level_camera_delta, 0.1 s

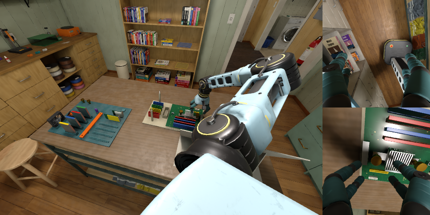R 243 570 565, 2 100 9, -99 1 10, 62, tips 19 -37 131, 19 41 131, -19 35 131, -19 -34 131. L -409 428 -232, 0 100 0, 58 0 82, 112, tips 19 66 131, 19 -66 131, -19 -66 131, -19 66 131. Base. Head -55 44. Camera 659, 0 70 72, 100 0 0

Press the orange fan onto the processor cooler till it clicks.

R500493499500500500502t500496499i500499500m500505500r500495500 L500500499500500500500 B500500500
